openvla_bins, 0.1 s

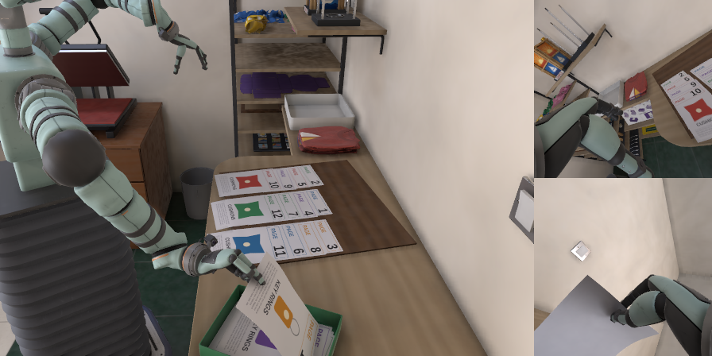R -16 195 794, 80 60 -2, 37 -53 -76, 0, tips 13 35 105, 14 45 106, 6 37 58. L -242 -345 1333, 0 87 49, -84 27 -47, 81, tips 13 10 103, 18 -89 104, 3 -90 105. Base. Camera 722, 0 -87 -49

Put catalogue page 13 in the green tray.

120 138 138 130 125 134 1 128 128 128 128 128 128 128 128 128 128 128 128 128 128 128 255 128 128 128 128 128 128 128 128 128 128 128 128
